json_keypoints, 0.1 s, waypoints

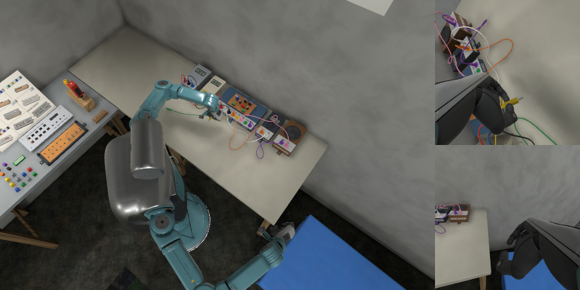R 519 -350 262, -1 50 -87, 100 1 0, 9, tips 18 30 107, 18 64 108, 6 44 74. L 398 371 114, -34 50 -79, -72 41 56, 1, tips 18 -35 106, 19 -56 107, 7 -45 63. Base. Camera 237 -497 1527, 9 43 -90, 96 -28 -3
{"right": {"points": [519.7, -410.1, 366.0, 504.6, -350.6, 261.8, 533.6, -350.3, 261.9], "thumb": [18.0, 29.8, 106.6], "index": [17.7, 64.1, 107.8], "middle": [6.5, 43.5, 73.9]}, "left": {"points": [438.9, 310.3, 209.7, 390.8, 375.1, 120.3, 405.7, 366.7, 108.6], "thumb": [18.3, -34.9, 106.3], "index": [18.6, -56.4, 107.5], "middle": [6.7, -44.9, 63.1]}, "base": [0.0, 0.0, 0.000]}

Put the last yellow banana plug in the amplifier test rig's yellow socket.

{"right": {"points": [519.5, -410.1, 365.9, 504.2, -350.6, 261.7, 534.2, -350.3, 261.8], "thumb": [17.4, 28.9, 106.4], "index": [17.8, 64.7, 107.4], "middle": [6.4, 43.6, 73.2]}, "left": {"points": [457.0, 273.3, 213.4, 413.9, 348.1, 129.4, 430.4, 343.4, 119.2], "thumb": [18.3, -44.9, 101.3], "index": [20.6, -46.4, 101.5], "middle": [6.7, -44.2, 63.0]}, "base": [0.0, 0.4, 0.000]}
